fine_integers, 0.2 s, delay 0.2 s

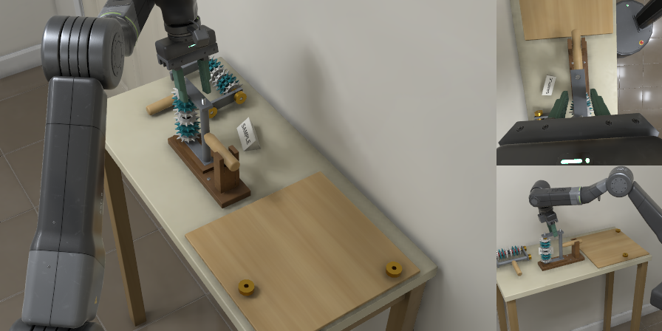R 660 249 185, -8 -21 -97, -94 35 1, 42. Camera -207 -527 1102, 58 43 -70, 59 -80 0
66028,24890,18503,16843,-24157,1872,4180

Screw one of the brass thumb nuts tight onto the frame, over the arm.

65906,24991,19931,16859,-24173,1871,4180
